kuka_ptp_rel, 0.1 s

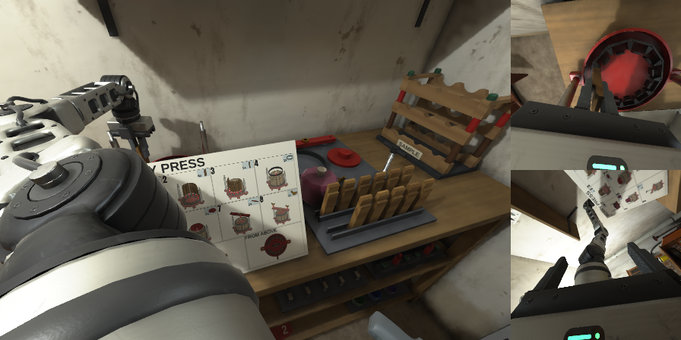R joints 54 48 -94 141 -8 12 0, 168 59 274, -25 96 11, -50 -3 -86, 110. L joints 104 113 -102 55 -95 88 -2, 92 757 141, -1 1 -100, 82 -57 -1, 15. Torso joints 477. Base. Head 57 38. Camera 87 72 523, 43 66 -61, 84 -54 0

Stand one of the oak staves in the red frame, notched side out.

L: PTP_REL {A1 -0.19, A2 0.05, A3 0.09, A4 0.29, A5 -0.13, A6 0.14, A7 0.25}
L: GRIP(36.0)
